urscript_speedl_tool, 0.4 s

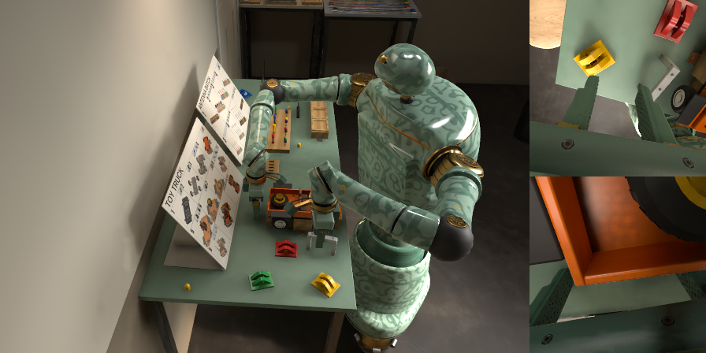R -28 1003 980, 0 100 0, -1 0 -100, 102. L 144 845 707, 1 100 1, -3 -1 100, 41. Base. Camera 1017, 0 66 75, 100 0 0

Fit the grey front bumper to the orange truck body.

speedl(in_tool([0.001, 0.001, 0.000, 0.00, 0.00, 0.02]), a=5) # right
rq_move(111) # right
speedl(in_tool([0.000, 0.000, 0.000, 0.00, 0.00, 0.00]), a=5) # left
rq_move(161) # left
set_base([0.000, 0.000, 0.000])
